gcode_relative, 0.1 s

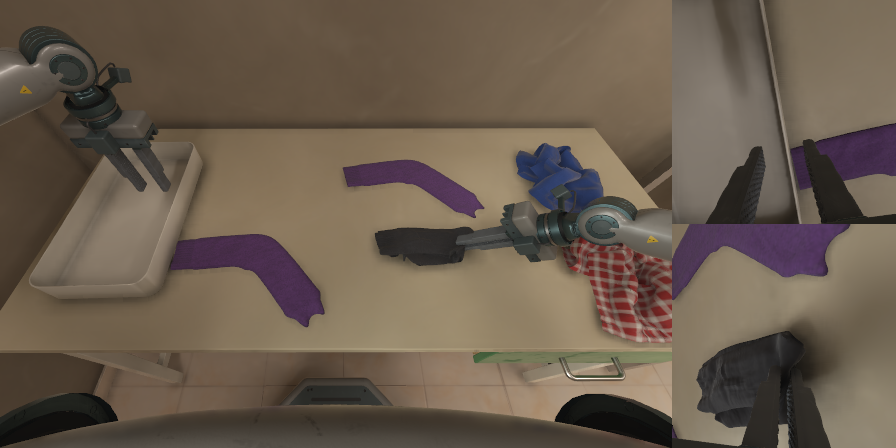R 488 -305 827, 30 57 -77, -36 -68 -64, 8. L 557 396 956, 0 0 -100, 0 -100 0, 41. Base. Head 0 55. Camera 126 0 1423, 57 0 -82, 0 -100 0

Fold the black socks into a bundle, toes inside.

T1 G91 G1 X-0.1 Y0.9 Z0.9 A0.0 B0.0 C0.0 S22.3
